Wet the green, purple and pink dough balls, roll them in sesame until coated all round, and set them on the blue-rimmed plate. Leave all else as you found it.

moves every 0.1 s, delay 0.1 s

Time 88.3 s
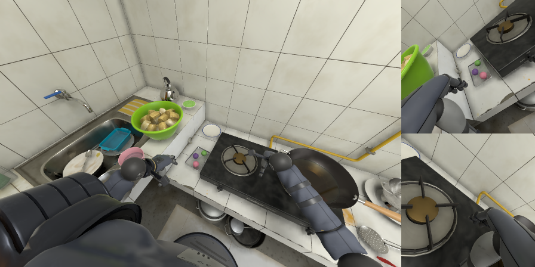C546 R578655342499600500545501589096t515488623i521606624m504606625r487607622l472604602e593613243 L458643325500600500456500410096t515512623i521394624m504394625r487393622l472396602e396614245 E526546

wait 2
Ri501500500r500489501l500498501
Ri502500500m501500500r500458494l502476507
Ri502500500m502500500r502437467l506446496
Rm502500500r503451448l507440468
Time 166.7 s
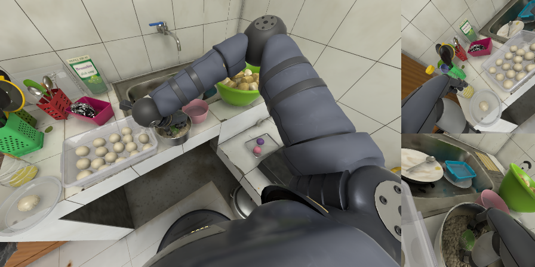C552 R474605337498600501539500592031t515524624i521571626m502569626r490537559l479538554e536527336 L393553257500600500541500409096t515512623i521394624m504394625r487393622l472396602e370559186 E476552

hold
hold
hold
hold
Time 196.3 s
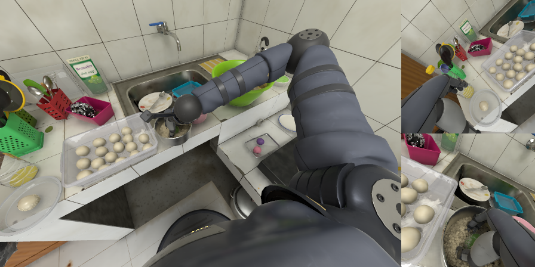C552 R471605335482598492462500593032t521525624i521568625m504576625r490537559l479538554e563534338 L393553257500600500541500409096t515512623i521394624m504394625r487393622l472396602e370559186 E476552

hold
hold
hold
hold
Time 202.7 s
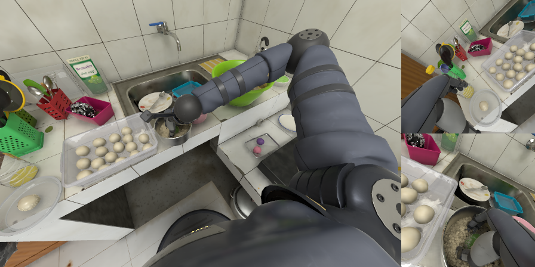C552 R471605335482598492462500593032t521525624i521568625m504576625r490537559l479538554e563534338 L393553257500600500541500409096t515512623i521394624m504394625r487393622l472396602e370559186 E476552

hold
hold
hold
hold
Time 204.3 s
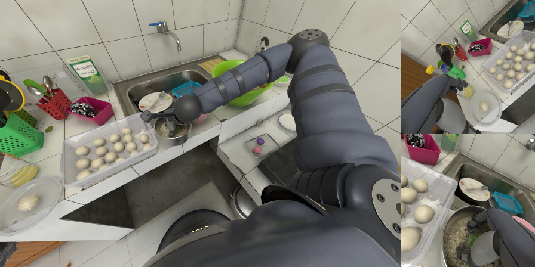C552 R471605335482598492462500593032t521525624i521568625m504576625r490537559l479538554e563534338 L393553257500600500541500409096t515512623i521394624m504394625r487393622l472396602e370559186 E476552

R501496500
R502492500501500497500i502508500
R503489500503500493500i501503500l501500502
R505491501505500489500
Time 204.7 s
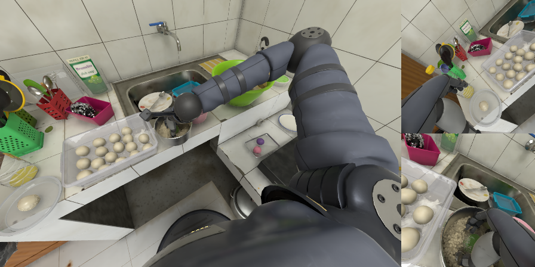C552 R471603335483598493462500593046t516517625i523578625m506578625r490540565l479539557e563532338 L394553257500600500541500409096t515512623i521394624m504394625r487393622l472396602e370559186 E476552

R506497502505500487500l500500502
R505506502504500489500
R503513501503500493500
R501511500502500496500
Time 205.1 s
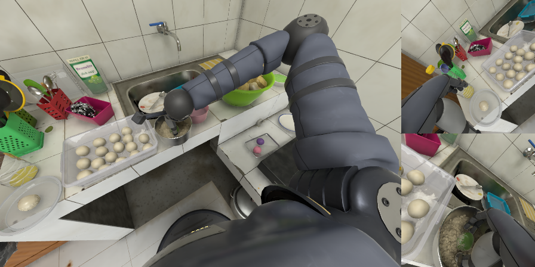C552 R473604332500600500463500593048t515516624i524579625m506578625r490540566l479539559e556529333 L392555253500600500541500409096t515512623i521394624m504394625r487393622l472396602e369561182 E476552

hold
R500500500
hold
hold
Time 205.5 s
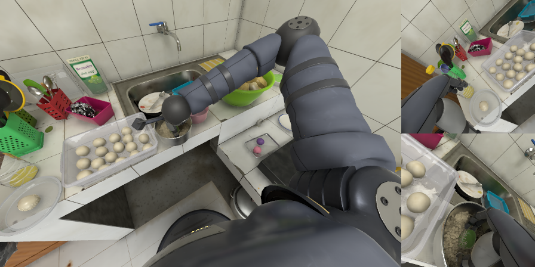C552 R475605336504600502462500593048t515516624i524579625m506578625r490540566l479539559e554528338 L393553257500600500541500409096t515512623i521394624m504394625r487393622l472396602e370559186 E476552

hold
hold
hold
hold
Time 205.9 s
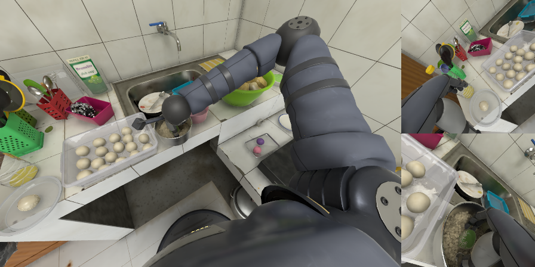C552 R475605336503600502462500593048t515516624i524579625m506578625r490540566l479539559e554528338 L393553257500600500541500409096t515512623i521394624m504394625r487393622l472396602e370559186 E476552

hold
hold
hold
hold
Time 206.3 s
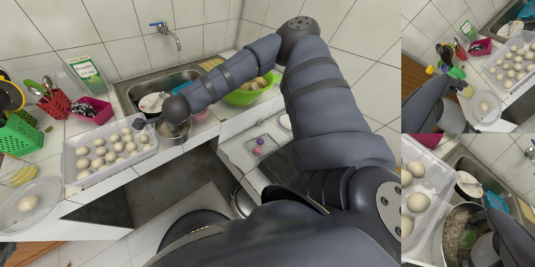C552 R475605336503600502462500593048t515516624i524579625m506578625r490540566l479539559e554528338 L393553257500600500541500409096t515512623i521394624m504394625r487393622l472396602e370559186 E476552

hold
hold
hold
hold
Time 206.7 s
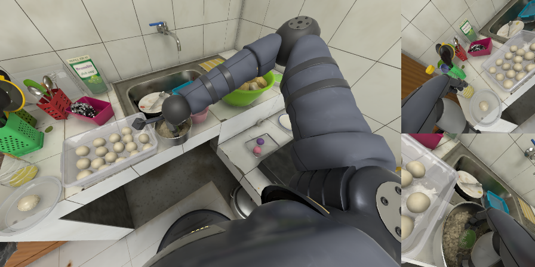C552 R475605336503600502462500593048t515516624i524579625m506578625r490540566l479539559e554528338 L393553257500600500541500409096t515512623i521394624m504394625r487393622l472396602e370559186 E476552

hold
hold
hold
hold
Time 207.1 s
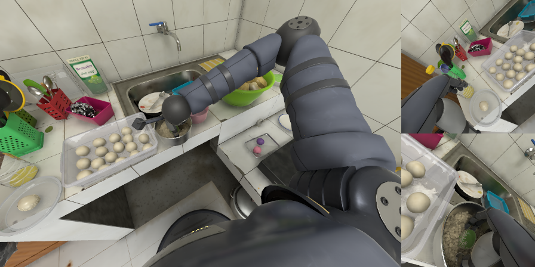C552 R475605336503600502462500593048t515516624i524579625m506578625r490540566l479539559e554528338 L393553257500600500541500409096t515512623i521394624m504394625r487393622l472396602e370559186 E476552

hold
hold
hold
hold
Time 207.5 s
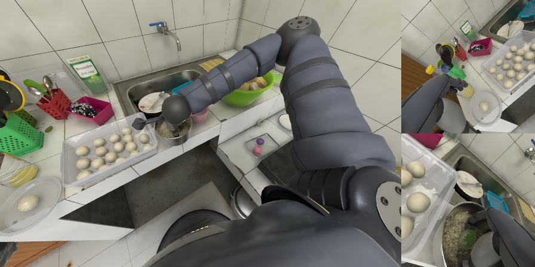C552 R475605336503600502462500593048t515516624i524579625m506578625r490540566l479539559e554528338 L393553257500600500541500409096t515512623i521394624m504394625r487393622l472396602e370559186 E476552

hold
Rt506511500i497492501m498497500r500498494l501499495
hold
Ri498490500r500498494
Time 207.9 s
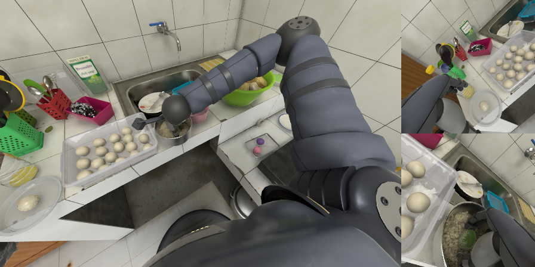C552 R475605336503600502462500593044t517518625i523577626m506577625r490540565l479538558e554528338 L393553257500600500541500409096t515512623i521394624m504394625r487393622l472396602e370559186 E476552

Ri500492499l500500499
Ri500494499
hold
hold
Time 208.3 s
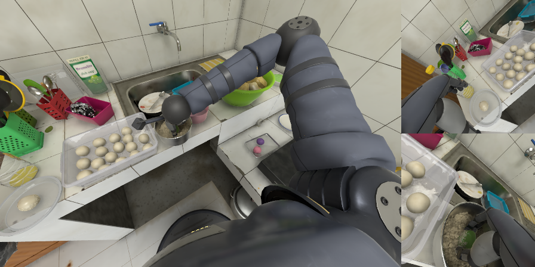C552 R474605336503600502462500593032t521525625i522570626m504575625r491538559l479538554e554528338 L393553257500600500541500409096t515512623i521394624m504394625r487393622l472396602e370559186 E476552

hold
hold
hold
hold
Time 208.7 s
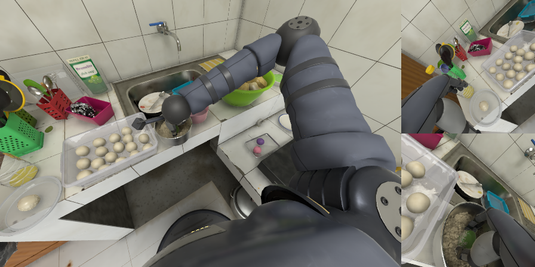C552 R474605336503600502462500593032t521526625i521570626m504575625r491538559l479538554e554528338 L393553257500600500541500409096t515512623i521394624m504394625r487393622l472396602e370559186 E476552

hold
hold
hold
hold
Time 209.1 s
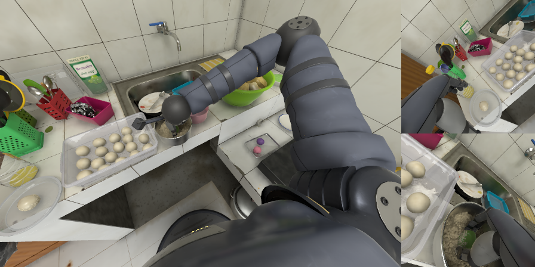C552 R474605336503600502462500593032t521526625i521570626m504575625r491538559l479538554e554528338 L393553257500600500541500409096t515512623i521394624m504394625r487393622l472396602e370559186 E476552

hold
hold
hold
hold
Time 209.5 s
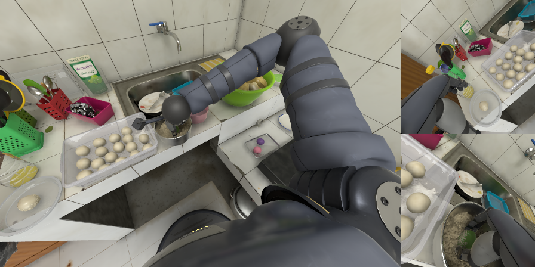C552 R474605336503600502462500593032t521526625i521570626m504575625r491538559l479538554e554528338 L393553257500600500541500409096t515512623i521394624m504394625r487393622l472396602e370559186 E476552

hold
hold
hold
hold
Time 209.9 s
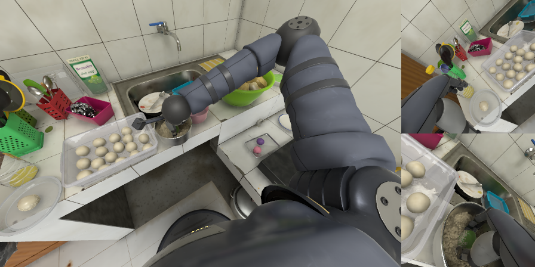C552 R474605336503600502462500593032t521526625i521570626m504575625r491538559l479538554e554528338 L393553257500600500541500409096t515512623i521394624m504394625r487393622l472396602e370559186 E476552

hold
hold
hold
hold
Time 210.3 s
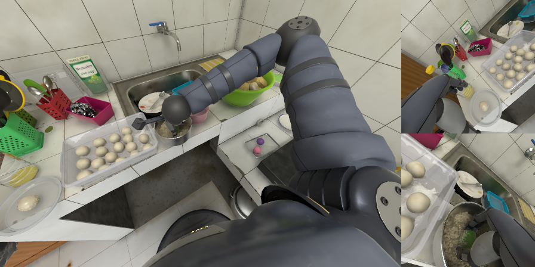C552 R474605336503600502462500593032t521526625i521570626m504575625r491538559l479538554e554528338 L393553257500600500541500409096t515512623i521394624m504394625r487393622l472396602e370559186 E476552

hold
hold
hold
hold
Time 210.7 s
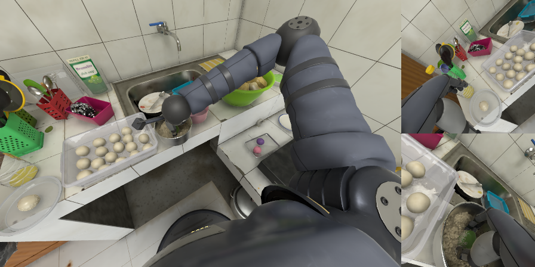C552 R474605336503600502462500593032t521526625i521570626m504575625r491538559l479538554e554528338 L393553257500600500541500409096t515512623i521394624m504394625r487393622l472396602e370559186 E476552

hold
hold
hold
hold
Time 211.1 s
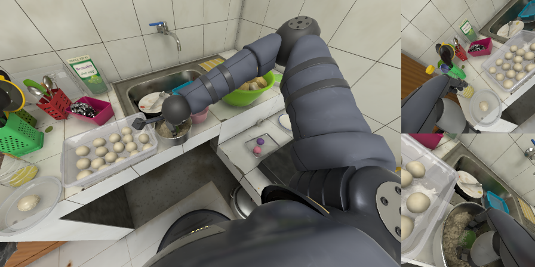C552 R474605336503600502462500593032t521526625i521570626m504575625r491538559l479538554e554528338 L393553257500600500541500409096t515512623i521394624m504394625r487393622l472396602e370559186 E476552

hold
hold
hold
hold
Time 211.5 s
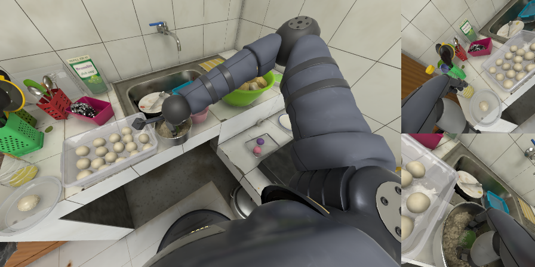C552 R474605336503600502462500593032t521526625i521570626m504575625r491538559l479538554e554528338 L393553257500600500541500409096t515512623i521394624m504394625r487393622l472396602e370559186 E476552

hold
hold
hold
hold
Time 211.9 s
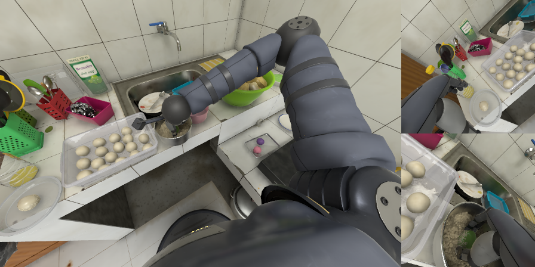C552 R474605336503600502462500593032t521526625i521570626m504575625r491538559l479538554e554528338 L393553257500600500541500409096t515512623i521394624m504394625r487393622l472396602e370559186 E476552

hold
hold
hold
hold
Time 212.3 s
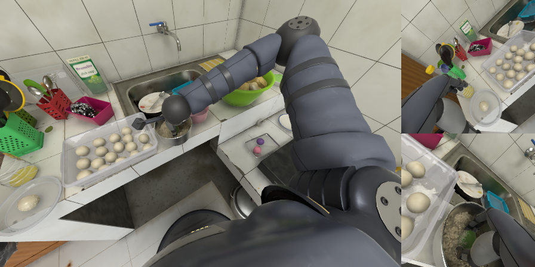C552 R474605336503600502462500593032t521526625i521570626m504575625r491538559l479538554e554528338 L393553257500600500541500409096t515512623i521394624m504394625r487393622l472396602e370559186 E476552

hold
hold
hold
hold
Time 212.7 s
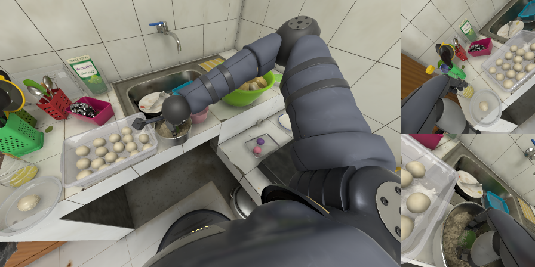C552 R474605336503600502462500593032t521526625i521570626m504575625r491538559l479538554e554528338 L393553257500600500541500409096t515512623i521394624m504394625r487393622l472396602e370559186 E476552

hold
hold
hold
hold
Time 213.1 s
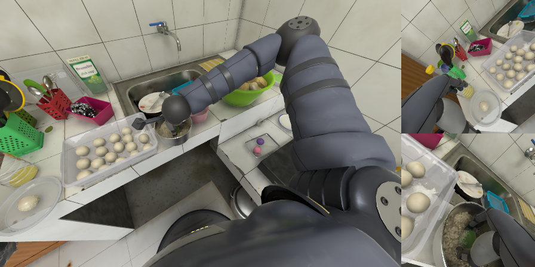C552 R474605336503600502462500593032t521526625i521570626m504575625r491538559l479538554e554528338 L393553257500600500541500409096t515512623i521394624m504394625r487393622l472396602e370559186 E476552

hold
hold
hold
hold
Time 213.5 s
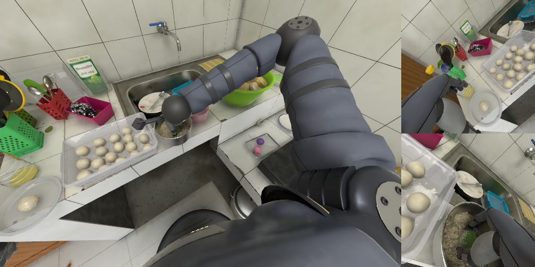C552 R474605336503600502462500593032t521526625i521570626m504575625r491538559l479538554e554528338 L393553257500600500541500409096t515512623i521394624m504394625r487393622l472396602e370559186 E476552

hold
hold
hold
hold
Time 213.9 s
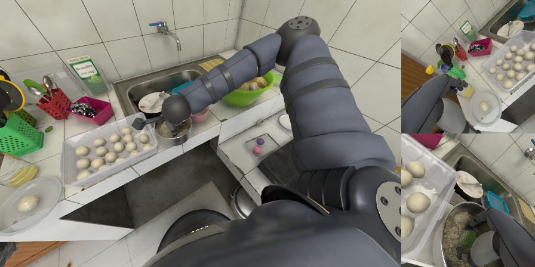C552 R474605336503600502462500593032t521526625i521570626m504575625r491538559l479538554e554528338 L393553257500600500541500409096t515512623i521394624m504394625r487393622l472396602e370559186 E476552

hold
hold
hold
hold
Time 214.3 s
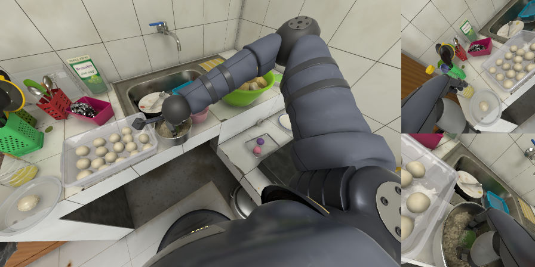C552 R474605336503600502462500593032t521526625i521570626m504575625r491538559l479538554e554528338 L393553257500600500541500409096t515512623i521394624m504394625r487393622l472396602e370559186 E476552

hold
Rt500502500
Ri500495499
hold
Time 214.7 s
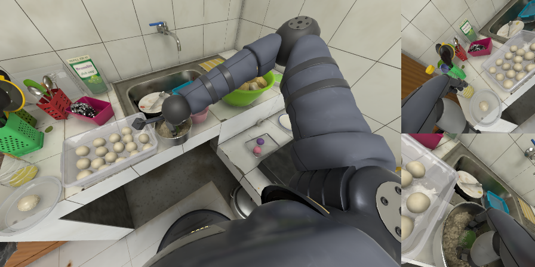C552 R474605336503600502462500593031t521526625i521570626m504575625r491538559l479538554e554528338 L393553257500600500541500409096t515512623i521394624m504394625r487393622l472396602e370559186 E476552

hold
hold
hold
hold
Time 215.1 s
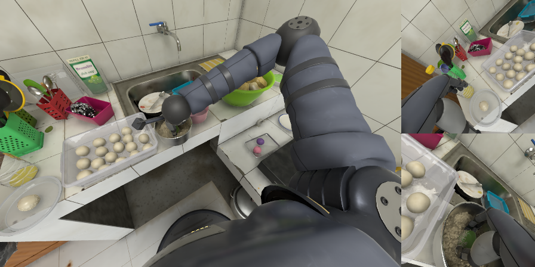C552 R474605336503600502462500593031t521527625i522569626m504575625r491538559l479538554e554528338 L393553257500600500541500409096t515512623i521394624m504394625r487393622l472396602e370559186 E476552

hold
hold
hold
hold
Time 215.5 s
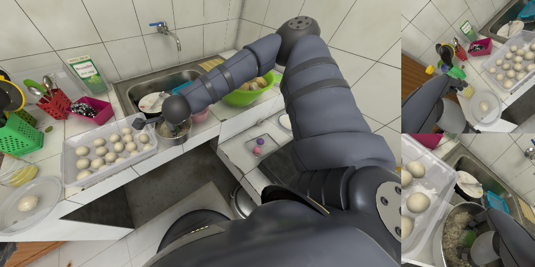C552 R474605336503600502462500593031t521527625i522569626m504575625r491538559l479538554e554528338 L393553257500600500541500409096t515512623i521394624m504394625r487393622l472396602e370559186 E476552

hold
Ri499496500
hold
hold
